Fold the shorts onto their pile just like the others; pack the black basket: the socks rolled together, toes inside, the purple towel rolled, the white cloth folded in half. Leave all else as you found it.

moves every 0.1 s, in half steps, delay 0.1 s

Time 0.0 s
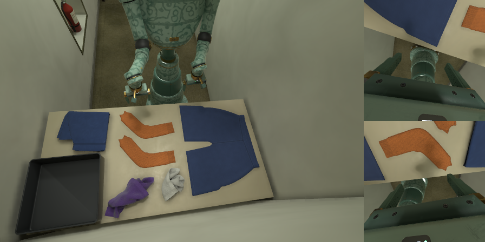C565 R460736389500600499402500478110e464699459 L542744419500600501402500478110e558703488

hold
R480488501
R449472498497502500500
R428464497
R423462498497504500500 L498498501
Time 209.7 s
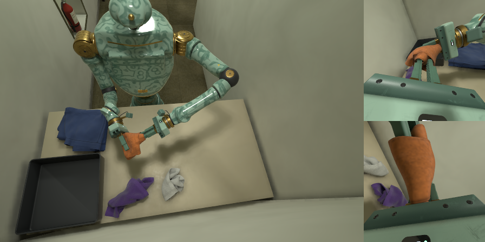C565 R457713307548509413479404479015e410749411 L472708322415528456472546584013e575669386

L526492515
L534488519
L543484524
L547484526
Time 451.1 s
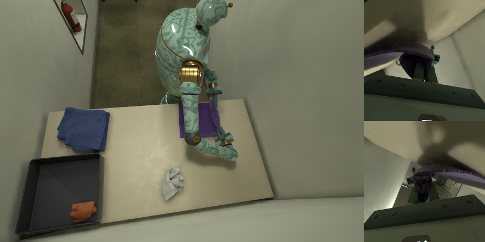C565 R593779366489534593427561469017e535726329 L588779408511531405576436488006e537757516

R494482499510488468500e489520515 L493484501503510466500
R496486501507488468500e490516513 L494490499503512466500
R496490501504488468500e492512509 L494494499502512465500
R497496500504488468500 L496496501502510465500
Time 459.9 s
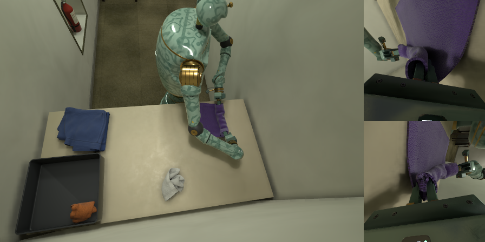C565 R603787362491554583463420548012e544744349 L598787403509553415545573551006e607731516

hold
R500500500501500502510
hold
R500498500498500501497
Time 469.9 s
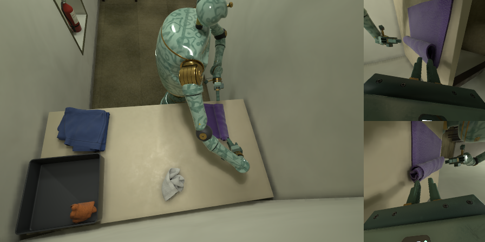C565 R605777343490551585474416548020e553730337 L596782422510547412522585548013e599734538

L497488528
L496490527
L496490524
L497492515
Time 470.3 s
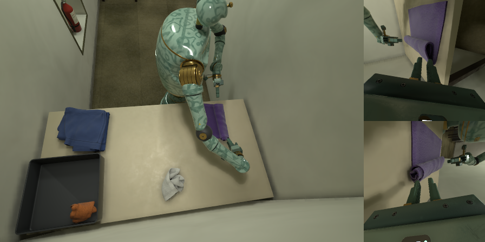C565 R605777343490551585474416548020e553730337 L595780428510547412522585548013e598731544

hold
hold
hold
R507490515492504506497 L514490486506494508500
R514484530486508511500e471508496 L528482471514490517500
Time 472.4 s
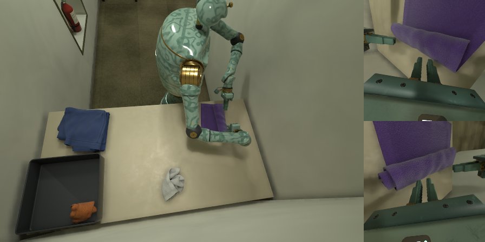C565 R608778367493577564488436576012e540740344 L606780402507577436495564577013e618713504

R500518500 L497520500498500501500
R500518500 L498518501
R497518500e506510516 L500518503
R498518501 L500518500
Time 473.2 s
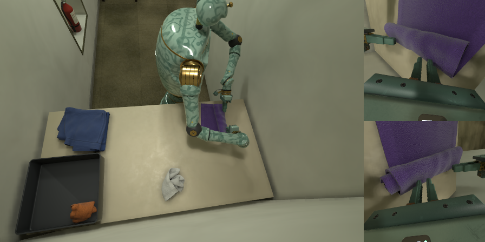C565 R608785367493577564488436576012e541743348 L606786402507576436495565576013e616717503

L500498500
hold
R499500498
R496504498 L497504500
R490508498 L492506499502500499500
R486506499500498500500 L487504500
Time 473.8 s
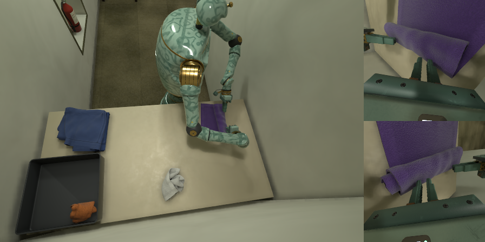C565 R608785367493577564488436576012e540743348 L606787402507576436495564576013e616718503

R482500500 L483500498
R480498498 L480498498
R477498498 L480498498
R475496498 L477498498
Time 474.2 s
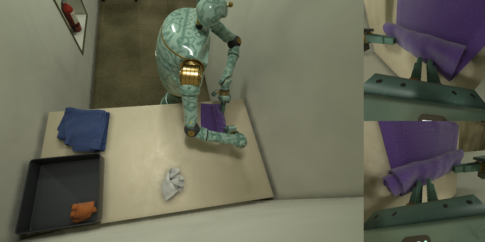C565 R605786366492577564487436576012e538743348 L603787402507577436495564577013e615719502

R475496498 L477498498
R475498498 L477498498
R477500498 L480498498
R477500498 L480498498
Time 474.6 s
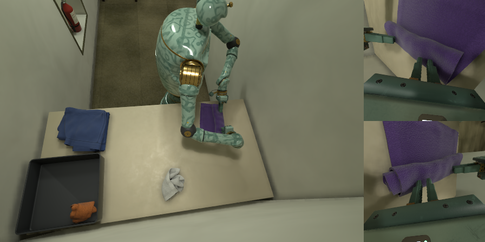C565 R599785366493577564487436576012e531743346 L598787401507577436495564577013e613722502

R477500498 L480498498
R477498498 L480500498
R479498499 L480500498
R479500499 L480500498
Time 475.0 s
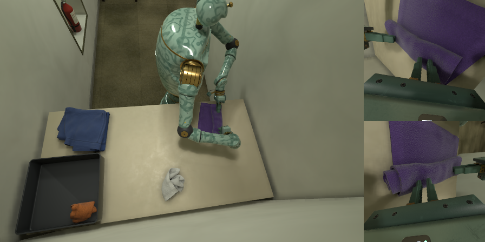C565 R595785365493577564487436576012e527743346 L594787401507577436495564577013e612723501

R479500497 L480498498
R477498498 L480498498
R477498498e481502502 L483500498
R477500498 L482500497
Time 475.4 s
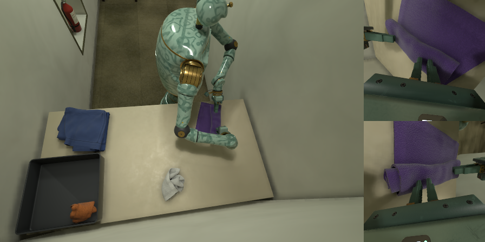C565 R590785365493577564488436576012e523742345 L590787400507577436495564577013e611725500

R480500498 L480500498
R479500497 L480498498
R477500498 L480500498
R477498498 L480500498
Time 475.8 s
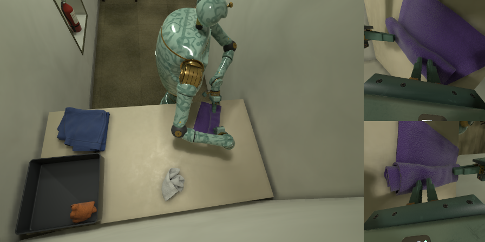C565 R585786364493577564488436576012e519742346 L586787400507577436495564577013e609727499

R479498499 L482500500
R487500500 L490500500
R496500501
hold
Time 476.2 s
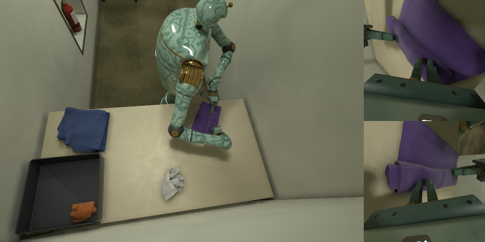C565 R581786364493577564487436576012e515741346 L583787399507577436495564577013e608729499

hold
hold
R500480500 L500480500
R503464503 L501462502
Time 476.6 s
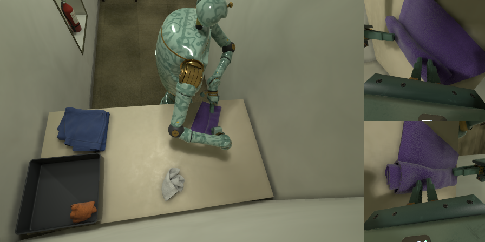C565 R581785364492577564488436576012e515741345 L583787399507577436495564577013e608729499

R507464502500502500500 L507464502
R513472503 L513472503
R524478504 L523478502
R535482505 L534482503
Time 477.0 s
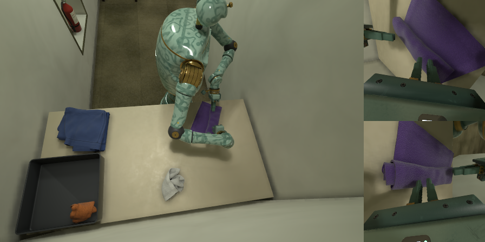C565 R583779364493577564488436576012e515738341 L584780400507577436495564577013e611725499

R548488505e549504496 L546488506
R551492505e552506501 L552490506
R534496503e533504502 L535494505498498501500
hold
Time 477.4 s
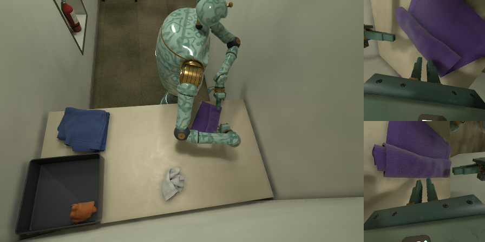C565 R593776365493576564488436576012e526738340 L594777401507577436495564577013e615719502

hold
hold
hold
hold
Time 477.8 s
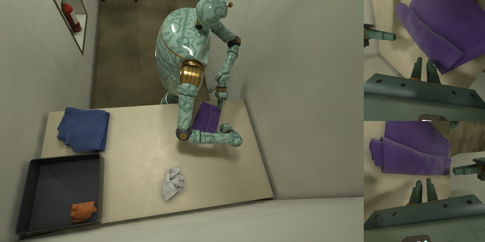C565 R594776365493577564488436576012e526738340 L595777401507576436494564576013e615719503

R490498490505510506503 L499500508495500507503
R479496481511522514505 L498498517490500513505
R475496476514526517500 L498498523487500516500
R477496475514526514500 L498498523487500516500
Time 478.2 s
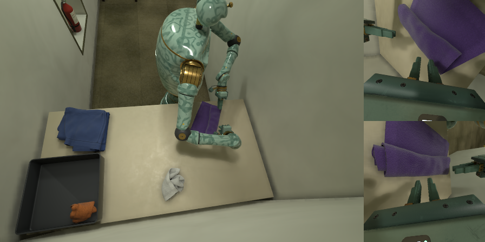C565 R592775363494574568497432574017e523737339 L595777402504574433491567574018e615720506

R478498474514526514500 L499498521488500517500
R478498477514526517505 L499498521488500517504
R478498477514526517500 L499498521488500517500
R477498475513526515500 L499498521488500517503
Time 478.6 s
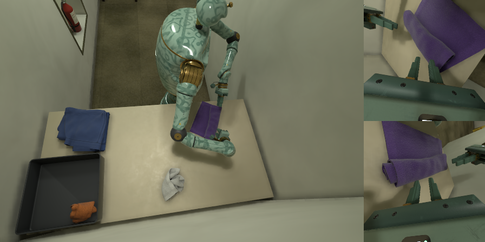C565 R587775358500565576519426564022e517734337 L595776407495568427482571568022e615720515

R478498474513526515500 L499496521489500515500
R478498474513526515505 L499498521490500516500
R480496475513526515500 L498498523488500517500
R480496475514526514503 L499498521488500517505
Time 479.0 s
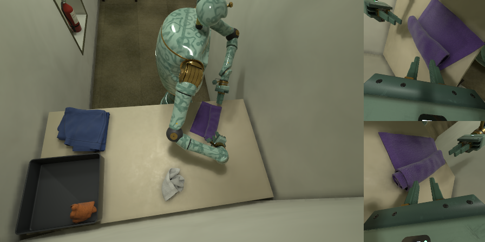C565 R582775352509558581540423550027e511731336 L594776412487561421473574562025e615719522

R478498474516526516500 L498498523488500517500
R480498475513524515500 L501496520489500515500
R487500485508514509500 L500498513492500509500
R495500497503506503500
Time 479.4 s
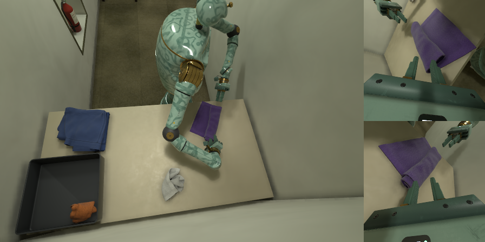C565 R578774346519551584557425533030e506728335 L594775416481551416463575555030e616716527

hold
hold
R500500500509522539507e500486490 L500500500509478539507
R500498500518546578514 L500500500521454579514
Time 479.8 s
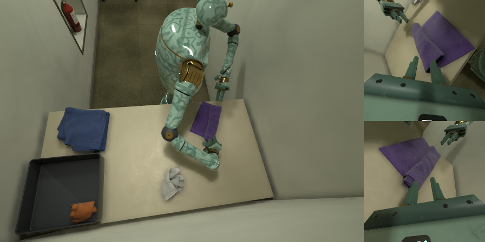C565 R577774346520550584559425530030e506728335 L594775417480550416462575554030e616716527

R498498501522556593500 L500498500524446595500
R498500501522556593507 L498498501522446593507
R500500500522556593500 L500498500522444593500
R500498500522556593507 L498500501522444593507
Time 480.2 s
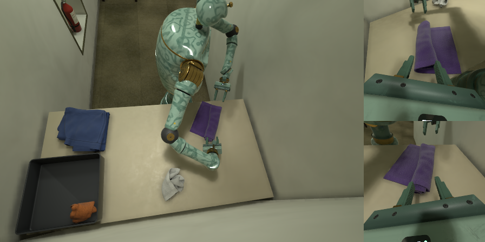C565 R577774346520550584597475492051e506720329 L595775417479550416411525537051e613719529

R500498500522554593500e508470481 L498500501522446593500
R500500500522554593507e505490493 L500500500522446593507
R500500500522556593500e502498499 L500498500524444592500
R497498500521556594507e499496498 L500498500524444592507
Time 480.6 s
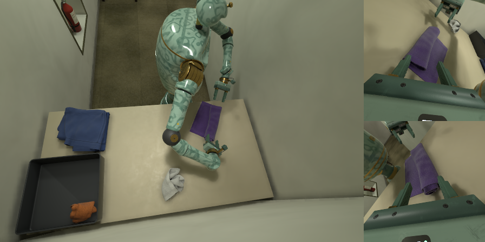C565 R577774346520550584570553452065e507713325 L595776417479550416416447490065e605729533

R497500500521554594500e500506503 L500500500522446593500
R500500500522556593507e500502500 L500500500522444593507
R501500502522558593500e500500500 L500500500524444595500
R498498501522556596507e500500500 L498500501524444595507
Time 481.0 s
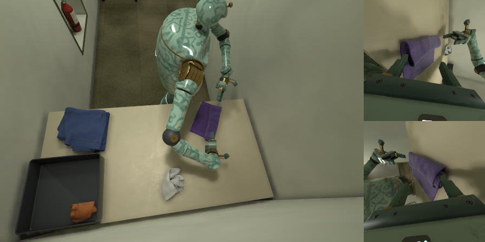C565 R577774345520550584507585448079e507713325 L595775417480550416469415457079e602732534

R500498500522556596500e501502502 L498498501522444596500
R500500500522556593507e502500499 L500498500522444593507e476522502
R498500501522556593500e500494497 L502500499522444593500
R498500501524556595507e499494498 L500500500524444595507
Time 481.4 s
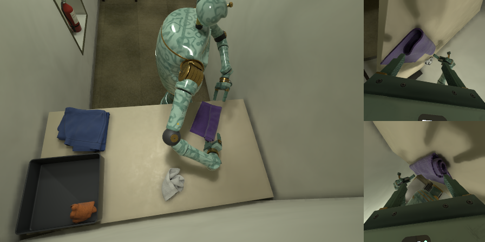C565 R577774346520550584432569475093e507713325 L595775417479550416549431447093e597736534

R500498500522558596500e501506502 L500498500524444595500
R500498500520552587500e498506504 L500498500522448586500
R500500500513532554500 L497500500513466554500
R500500500 L498500501504488520500
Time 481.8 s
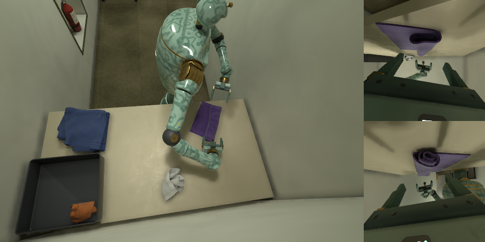C565 R577774346520550584402508518100e507713325 L595775417479550416595491471100e594739534

R500498500500502503500
hold
hold
R499510514 L494506484
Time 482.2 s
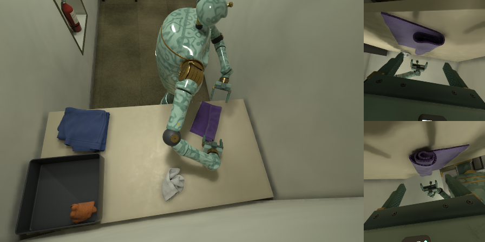C565 R577774346520550584403499523100e507712324 L594776417479550416597500476100e593739534

R500518528502502499497 L490516466497500500500
R500522531 L489522462
R499524530499502498500 L490522466497502500500
R500526528e493526516 L492522468
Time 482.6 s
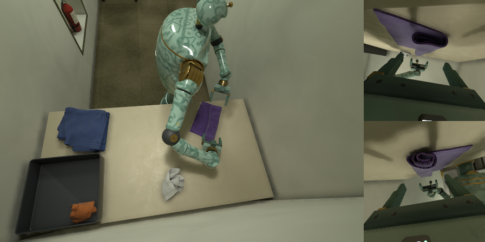C565 R577777350521549584403500524097e506715326 L593779412479549415597500476100e592742529

R503528526500502500500 L493526469497500500500
R503528523 L493528472497500500500
R504530520 L493530472498500501500
R505530519 L492532475498500501500
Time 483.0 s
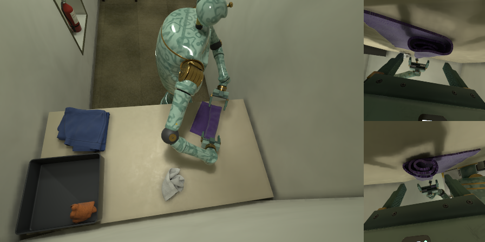C565 R578784356522550584403500525097e506720329 L591784405478547414597499475100e591745522

R506530516 L493532479
R503520510 L497520490
R501506504
L500500500
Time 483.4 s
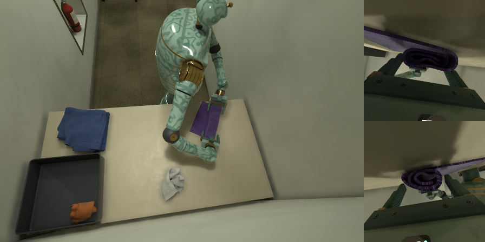C565 R579790359522550584403500525097e507725332 L590790400478546414597500475100e588747516

hold
L500500500
R499504498 L500504500498500501500
R499508498 L500508500
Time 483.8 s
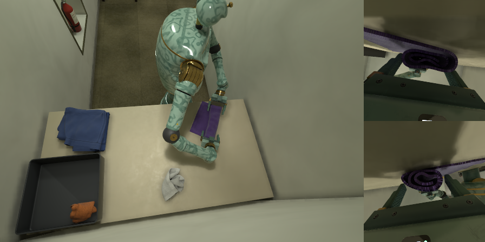C565 R579790359522550584403500525097e507725332 L590791400478546414597500475100e588747516

R498510501 L502510499
R498508501 L502510499
R499506498498500501500
hold
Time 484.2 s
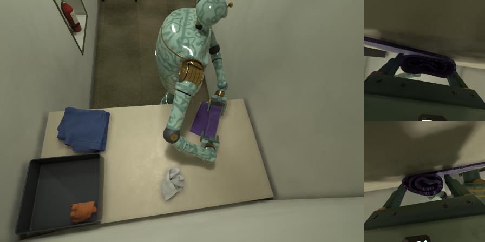C565 R579792359522550584403500525097e508726333 L590793400478546414597500475100e587747515

hold
hold
R501498502500500500492 L500500503498500501492
L500498503
R501498502500500500492 L498498501500500500491
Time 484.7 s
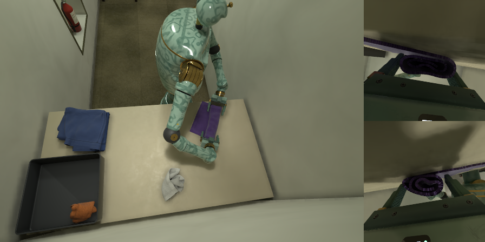C565 R579792359522550584403500525091e508726332 L590793400477545414597500475092e587748515

L500498500
R500500500502500499496
hold
hold
